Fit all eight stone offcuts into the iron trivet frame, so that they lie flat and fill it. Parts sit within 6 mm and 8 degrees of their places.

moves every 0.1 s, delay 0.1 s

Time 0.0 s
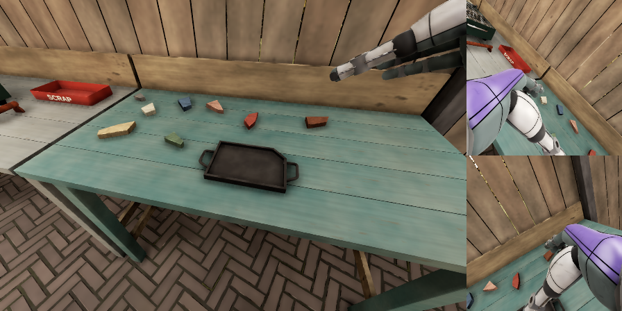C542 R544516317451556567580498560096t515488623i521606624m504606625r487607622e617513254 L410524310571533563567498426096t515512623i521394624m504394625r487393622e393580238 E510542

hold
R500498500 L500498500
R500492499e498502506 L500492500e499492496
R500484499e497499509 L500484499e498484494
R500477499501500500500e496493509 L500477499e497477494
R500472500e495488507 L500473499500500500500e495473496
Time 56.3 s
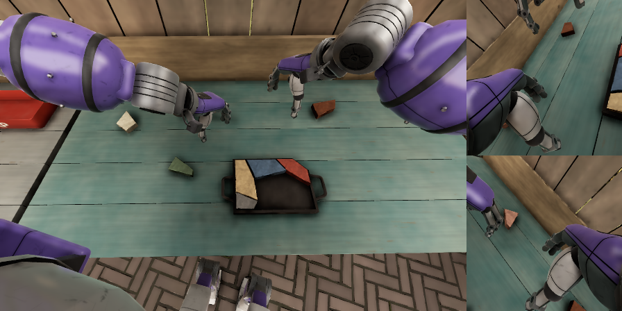C560 R531583342499600502457498590086t515496624i523597626m507597625r490540566e601547274 L486602336500600501434501425073t515497624i524409625m506409625r490459566e402522303 E515560

R467511484500488500500e492503505 L467500515500520499500e488484485
R471508486500489500500e490506507 L471499513501517500500e490493488
R475508488500491500500e490509508 L472501510500515501500e488507488
R473507488500491500500 L472500509500516500500e486517486
R468508485500488500500e493505506 L466500509500519500500e486522485
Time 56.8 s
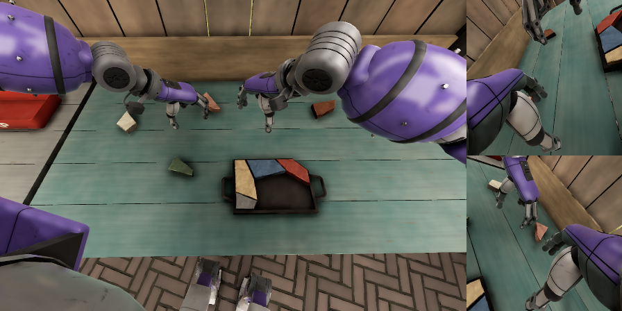C560 R513588333499600502437498578086t515496624i523597626m507597625r490540566e594550279 L467601344501600501412501453073t515497624i524409625m506409625r490459566e392520292 E515560

R462511482500486500500e481507510 L459501509500523500500e488523486
R457511481500485500500e476507511 L453499509500526500500
R451515477499482500500e470511514 L445501508499530500500
R448515476500481501500e467510515 L441500508500532500500
R444517474500480501500 L437501506500533500500
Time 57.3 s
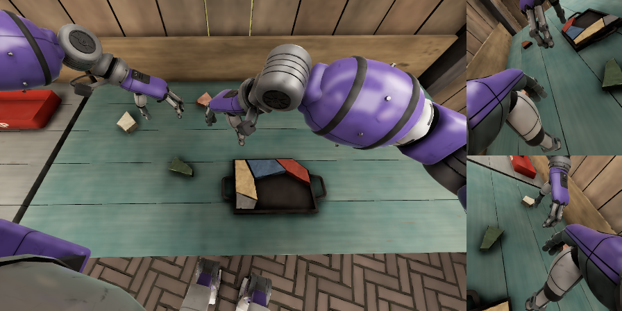C560 R491594323499600501418499558086t515496624i523597626m507597625r490540566e581555286 L443602348502600500400502496073t515497624i524409625m506409625r490459566e390527290 E515560

R447516475500481500500 L440501504500532501500
R453516477500483500500 L445503503500529501500
R461515482500486501500 L454504502500524501500
R473513488500490501500 L468506501500517501500
R485509493500494500500 L482506500500510502500
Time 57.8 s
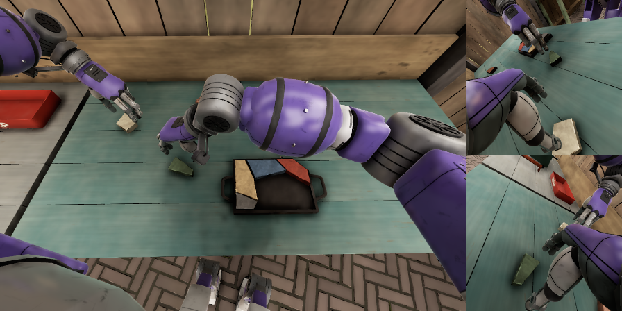C560 R469601312499600501406498533086t515496624i523597626m507597625r490540566e566559290 L417602350503600500409503540073t515497624i524409625m506409625r490459566e395530296 E515560

R494505496 L493504500500505502500
hold
hold
R501510501t500503500i500499500m500498500
R501521501500501500500t500506500i500496500m500495500
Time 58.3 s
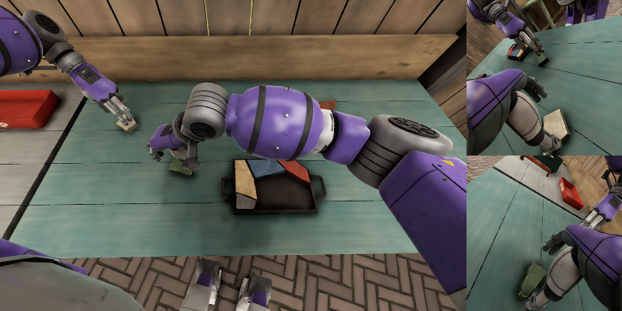C560 R465604310498600501404498528086t515496624i523597626m507597625r490540566e562561290 L412604350502600499413502549073t515497624i524409625m506409625r490459566e397531298 E515560

R501525500t500506500i500496500m500495500
R500521500500501500500t500506500i500496500m500495500
R500515500t500506500i500496500m500495500
R500510500t500506500i500496500m500495500
Rt500506500i500496500m500495500
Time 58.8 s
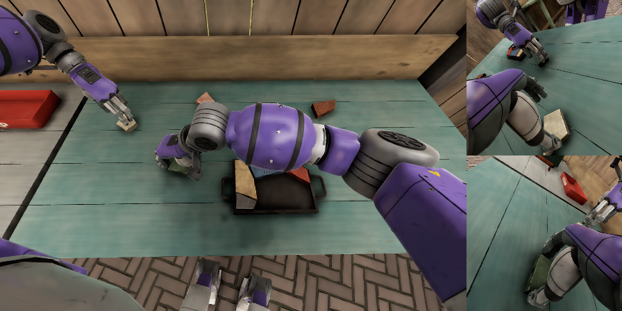C560 R465614310498600500404498529072t515504624i523592626m507591625r490540566e561565288 L413604350502600499413502549073t515497624i524409625m506409625r490459566e397531298 E515560

R500502500t500499500i500496500m500495500
Rt500502500i500501500m500499500
Rt500507500i500499500m500498500
Rt500513500i500497500m500497500r500500497
Rt500514500i500495500m500495500
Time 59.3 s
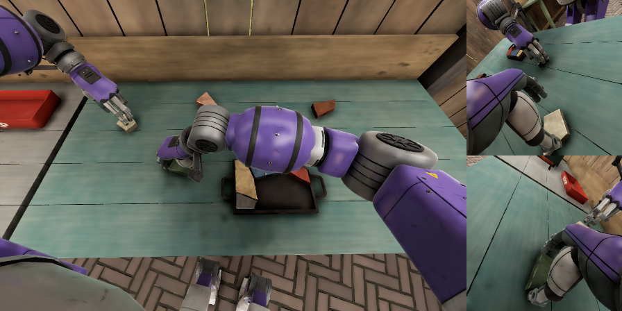C560 R465615310499600500404498529067t515507624i523589626m506587625r490540566e561566287 L413604350502600499413502549073t515497624i524409625m506409625r490459566e397531298 E515560

R500498500t500512500r500500497
R500494500t501512499i500493500m500493499r500500497
R500487500
R501482500r500500497e503489505
R507479499e509487504
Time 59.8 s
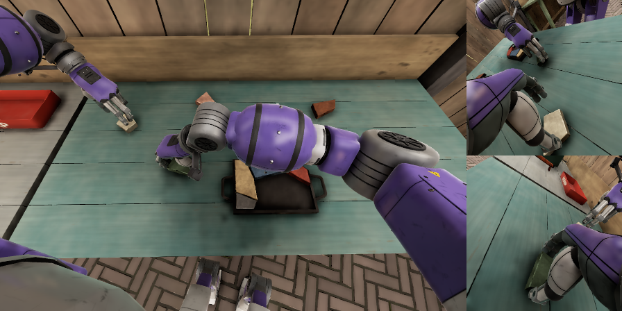C560 R465612310499600500404498529064t515509624i524589625m507587625r490540560e562563288 L413604350502600499413502549073t515497624i524409625m506409625r490459566e397531298 E515560

R517478497i499494500r500501497e518488501
R535481494500499500500e535489495 L500500500
R550486492e548490488
R558490490r500501499e555491480
R562493489500499500500e557490473
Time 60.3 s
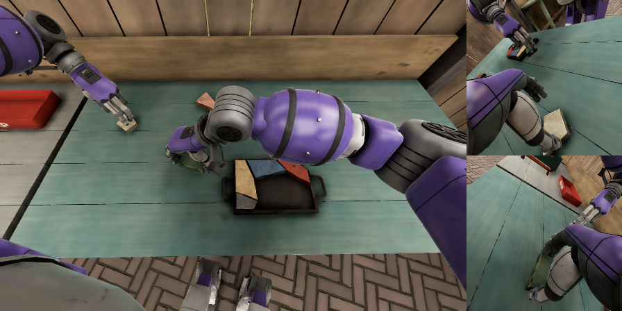C560 R478603308498600501404498528064t515509624i523589625m507587625r490541557e575559287 L412604350502600499413502549073t515497624i524409625m506409625r490459566e397531298 E515560

R562497488e556490467
R562500489499499500500r500501499e552489463
R562501489499499500500e549487459
R563500489
R563501488500499500500
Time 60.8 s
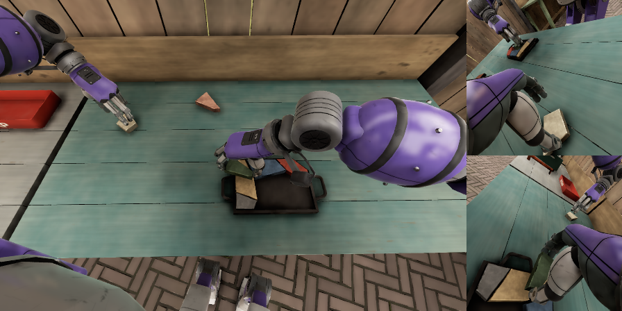C560 R512601302498600501404498527064t515508624i523588625m507587625r490543556e607552265 L412604350502600499413502549073t515497624i524409625m506409625r490459566e397531298 E515560

R562503488499498499500
R554505490
R548506492
R534509494
R522511496
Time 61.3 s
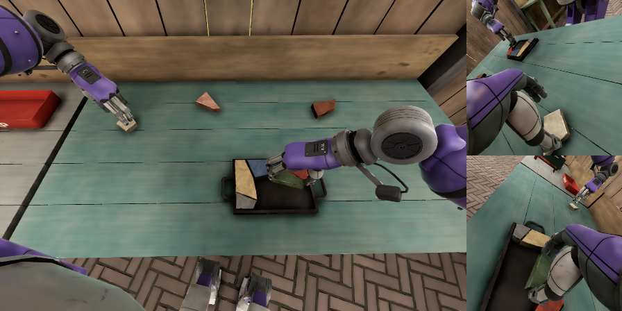C560 R541603297498600500403498525064t515508624i523588625m507587625r490543556e620546243 L412604350502600499413502549073t515497624i524409625m506409625r490459566e397531298 E515560

R510507499
hold
R500500500
hold
R500500500500499500500
R500501500501498500500
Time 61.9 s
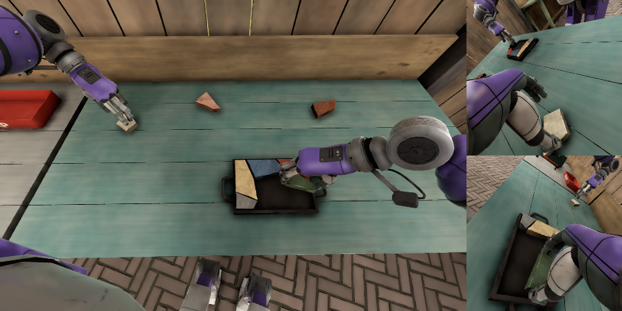C560 R544606297499600500403499525064t515508624i523588625m507587625r490543556e620546242 L412604350502600499413502549073t515497624i524409625m506409625r490459566e397531298 E515560

R501501501501497500500
R501502501
R501503501500499500500
R501506500500499500500
R500507501
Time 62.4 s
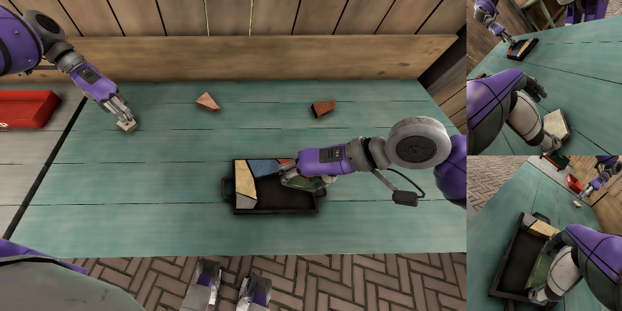C560 R545607297498600501402498522064t515508624i523588625m507587625r490543556e620547242 L412604350502600499413502549073t515497624i524409625m506409625r490459566e397531298 E515560

R501506503
R501506505e499499504
R501505504
hold
R500501500
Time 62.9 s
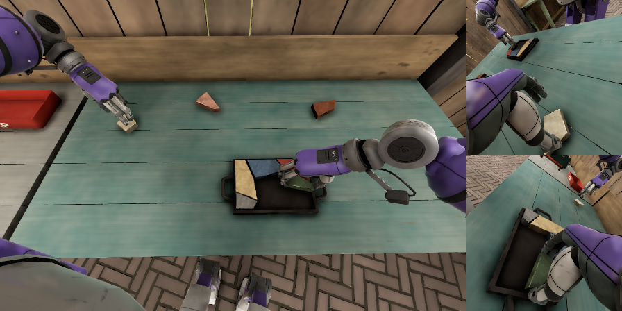C560 R545610299499600501402498521064t515508624i523588625m507587625r490543556e620548243 L412604350502600499413502549073t515497624i524409625m506409625r490459566e397531298 E515560

hold
hold
hold
R500500500t500506500i500497500m500497500 L500511500t500495500i500505500m500505500
R500501500t501500500i500499500m500499500 L500522500
Rt500499500i500501500m500501500 L500525500t500495500i500505500m500505500
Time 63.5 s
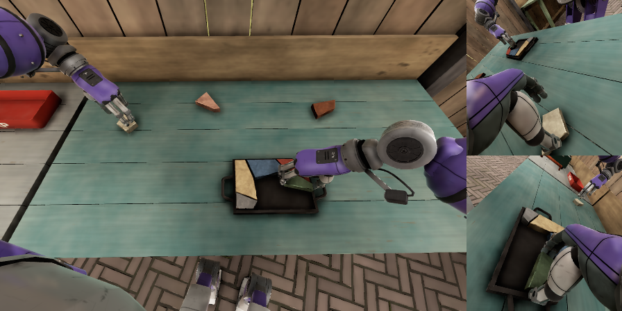C560 R545611299499600501402498521066t515508624i523589625m507587625r490543556e619548243 L412608350502600499413502549066t515494624i524413625m506413625r490459566e398533300 E515560

Rt500499500i500502500m500502500 L500521501t500495500i500505500m500505500
Rt500499500i500503500m500503500 L500514500t500495500i500505500m500505500
R500499500t500494500i500505500m500506500r500499503 L500509500t500496500i500505500m500505500
R500496500t500492500i500505500r500498506 L500504500t500496500i500505500m500505500
R500492500i500502500r500497507 L500502500t500496500i500505500m500505500
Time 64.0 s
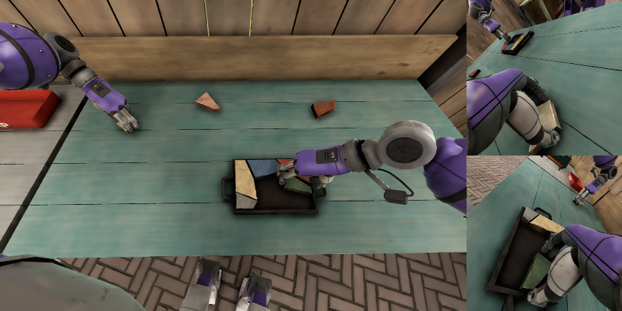C560 R545611299498600501402498521074t516503624i523593625m507592625r490542557e620548243 L412615350502600499413502549054t515489624i524420625m506419625r490459566e401537301 E515560

R501487500r500499506 Lt500501500i500505500m500501500
R501483501r500500504 Lt500499500i500501500
R504485507500503500500 Lt500494500i500501500m500503499r500500499
R508489516500507500500 Lt500488499i499503500m500505499r500500497
R516493531500513500500r500500501 Lt501487499i499505500m500506499
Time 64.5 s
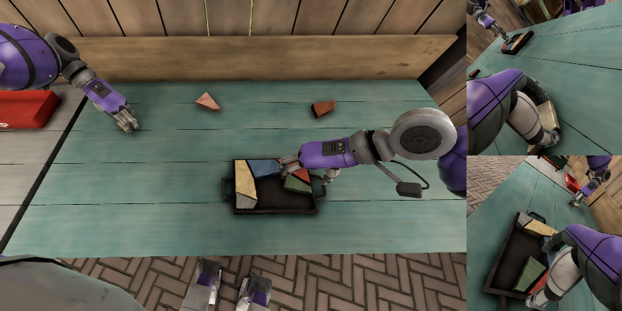C560 R546604301498600501403498524081t515499624i523594625m507594625r490541565e620546243 L412615350502600499413502549051t515488624i524422625m506421625r490459565e401537301 E515560

R522495545500518500500 Li499505499r500500497
R527496554500521500500e495498516 L500498500t501487499i500507499m500508499r500500497
R528498556500522500500e494498519 L500494500i500506499
R528499557500523500500e492499521 L500488500r500500497
R528500557500523500500e489501523 L501482499
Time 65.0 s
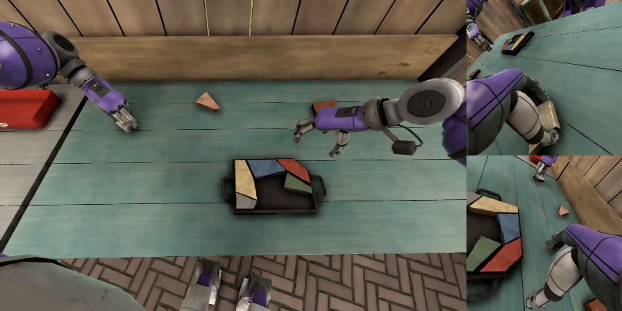C560 R560602328498600500419498558081t515499624i523594625m507594625r490541566e617545252 L412613350501600499413502549050t515487625i524423625m507421626r490459560e400536300 E515560

R528499557501523500500e487500525 L507477497500499500500r500499497
R529500557501523499500 L516478492499497500500
R529501557501524499500 L532482485500495500500
R527501555501523499500 L545485478500494499500r500499498
R525502551501521500500 L554489473500493499500
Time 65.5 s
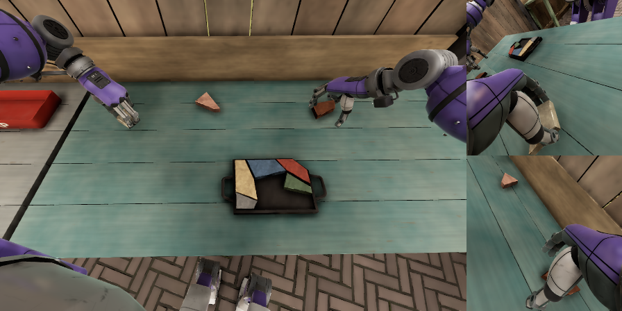C560 R573602354499600501445499584081t515499624i523594625m507594625r490541566e611545263 L422604346501600499410501544050t515487625i524423625m507422626r490458557e394531295 E515560

R522504544501518499500 L556493473500492499500
R516506532501513499500 L557497473500492499500
R510505520501508499500 L557498472500492499500e497497496
R505504509 L556500472500492499500e500497500
L558499471500492499500e504498506
